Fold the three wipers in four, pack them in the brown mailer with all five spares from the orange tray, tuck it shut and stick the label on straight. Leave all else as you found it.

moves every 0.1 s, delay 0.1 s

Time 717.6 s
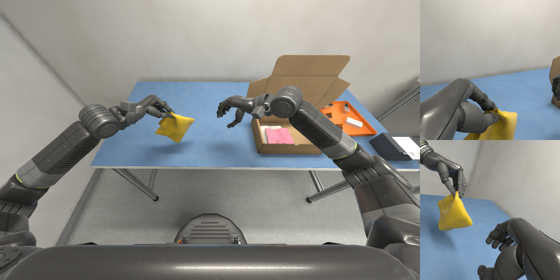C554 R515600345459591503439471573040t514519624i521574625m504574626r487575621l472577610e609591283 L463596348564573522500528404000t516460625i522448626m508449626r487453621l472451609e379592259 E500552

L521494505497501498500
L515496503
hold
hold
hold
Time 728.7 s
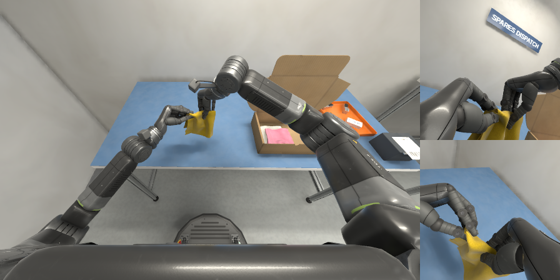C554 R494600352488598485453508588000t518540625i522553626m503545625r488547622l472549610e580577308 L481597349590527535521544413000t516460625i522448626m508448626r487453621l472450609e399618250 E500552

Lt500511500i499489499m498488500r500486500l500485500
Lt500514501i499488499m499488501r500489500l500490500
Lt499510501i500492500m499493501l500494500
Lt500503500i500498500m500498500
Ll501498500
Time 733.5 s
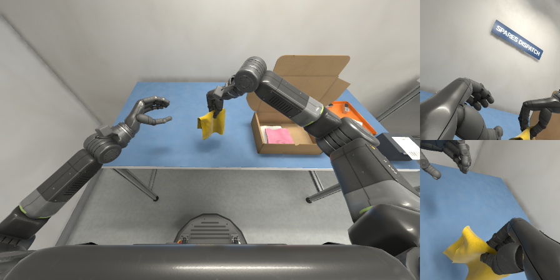C554 R506601354494600493431501572000t518540625i522553626m503545624r488547622l472549610e591577303 L462586342590527535521544413043t515482624i521424625m504424625r487423622l472421610e381601242 E500552

R522500502504487500500
R523501503504487500500
R523501502504486500500
R524501503505485500500
R525501503505484500500
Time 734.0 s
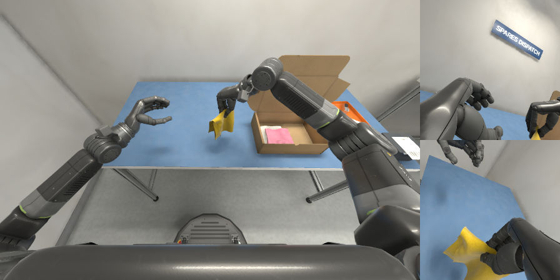C554 R516602356495600499417496555000t518540625i522553626m503545624r488547622l472549610e598578299 L462586342590527535521544413043t515482624i521424625m504424625r487423622l472421610e381601242 E500552

R526503504504482500500
R527504505504481500500
R528505505505480500500
R529506505505480500500
R530506504504482501500
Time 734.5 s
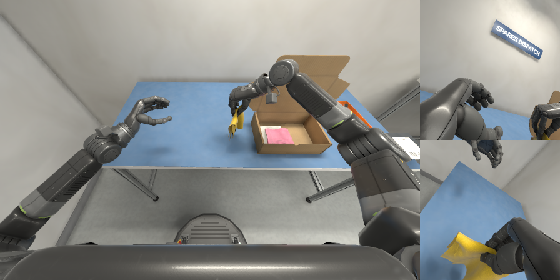C554 R529604358494600505404493527000t518540625i522553626m503545624r488547622l472549610e603578295 L462586342590527535521544413043t515482624i521424625m504424625r487423622l472421610e381601242 E500552

R530506504503484501500
R531506503503489501500
R531506502502493501500
R531505501501496501500e512498491
R531505501501498502500
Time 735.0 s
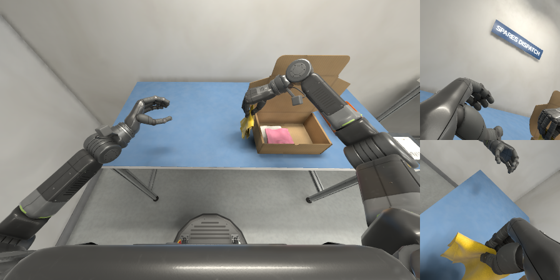C554 R543607361491599509401490504000t518540625i522553626m503545624r488547622l472549610e607579293 L462586342590527535521544413043t515482624i521424625m504424625r487423622l472421610e381601242 E500552

R532505500500500502500
R532505500500500502500
R531505499500500503500
R530506499500500503500
R528510499500500505500
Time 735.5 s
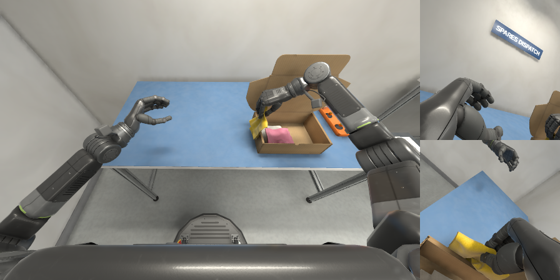C554 R559609361487599510401486502000t518540625i522553626m503545624r488547622l472549610e612579288 L462586342590527535521544413043t515482624i521424625m504424625r487423622l472421610e380601242 E500552

R527512500500500506500
R526515499500500507500
R524516499500500507500
R522517499500500506500
R519517499500500505500
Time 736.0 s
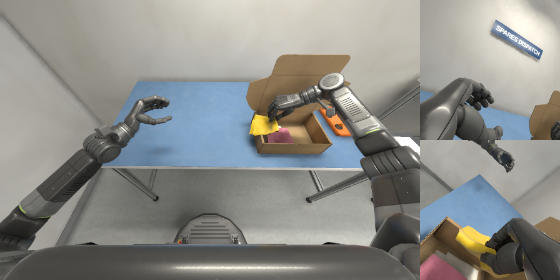C554 R571616361476597510403476502000t518540625i522553626m503545624r488547622l472549610e614582284 L462586342590527535521544413043t515482624i521424625m504424625r487423622l472421610e380601242 E500552

R517518499501500505500
R517519499500500505500
R517517499500500505500
R517515499500500505500
R516514499500500504500
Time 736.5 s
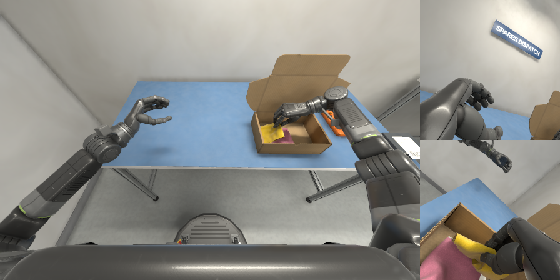C554 R579624361468594510405468502000t518540625i522553626m503545624r488547622l472549610e612585284 L462586342590527535521544413043t515482624i521424625m504424625r487423622l472421610e380601242 E500552

R515513499500500504500
R515511499501500504500
R515510499501500504500
R514508499500500504500
R512506499500500503500
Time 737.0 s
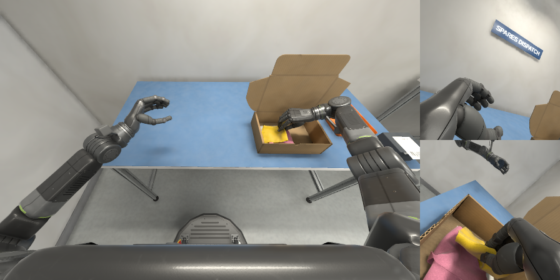C554 R588632361460591510408460502000t518540625i522553626m503545624r488547622l472549609e609585287 L462586342590527535521544413043t515482624i521424625m504424625r487423622l472421610e380601242 E500552

R507503499
R503500499
hold
R500499499500500500500
hold
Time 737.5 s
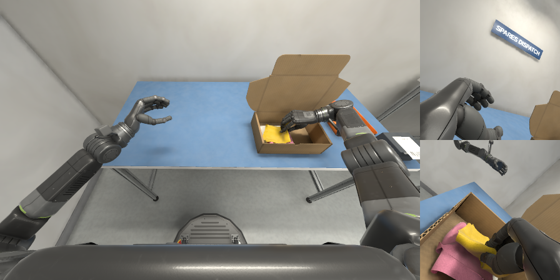C554 R591634360458590510410457502000t518540625i522553626m503545624r488547622l472549610e606584291 L462586342590527535521544413043t515482624i521424625m504424625r487423622l472421610e380601242 E500552

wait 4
R499498500
hold
hold
hold
R499499499
hold
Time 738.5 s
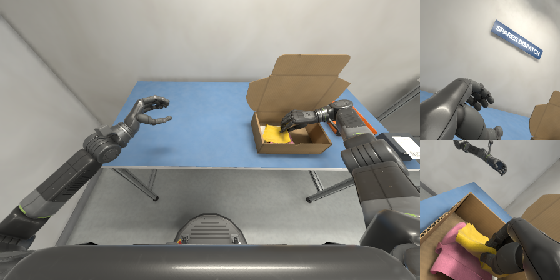C554 R591634361458590510410457502000t518540625i522553626m503545624r488547622l472549609e605584291 L462586342590527535521544413043t515482624i521424625m504424625r487423622l472421610e380601242 E500552

hold
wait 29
R503500499
R506502499
R507502498
R505501498t503541476
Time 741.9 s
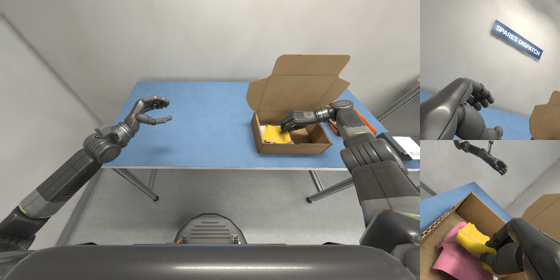C554 R592634361457590510410457502000t518540625i522553626m503545624r488547622l472549610e605583292 L462586342590527535521544413043t515482624i521424625m504424625r487423622l472421610e380601242 E500552

R503500498t501531484i497480491m501497497r499504500l499503500
Rt498510495i499498498m500508500r499511501l499511501
Rt497494500i499508499m500513501r500514500l500512500
Rt497490500i499509499m501514501
Rt497488501i499509499m501513501r501506499l501506499
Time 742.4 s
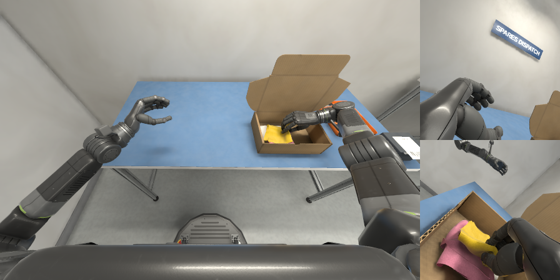C554 R593635360457590510410457502000t517541623i522556626m503553625r487557622l472558610e604582293 L462586342590527535521544413043t515482624i521424625m504424625r487423622l472421610e380601242 E500552

Rt499494500i500504499m501506500r500503500
Rt500499500i500501500m500501500l500503500
Rt500498500i500502500m500502500r500503500l500504500
Rt500497500i500503500m500503500r500504500l500505500
hold
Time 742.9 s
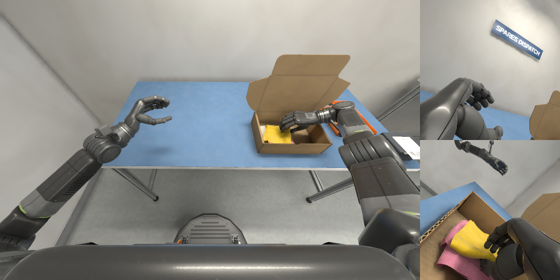C554 R593635360457590510410457502018t515530624i521564625m504563625r487563622l472565609e604582293 L462586342590527535521544413043t515482624i521424625m504424625r487423622l472421610e380601242 E500552

hold
hold
hold
R501499500t500499500i500501500m500501500r500501500l500501500
R504500500e488488514
R506498498e482482520
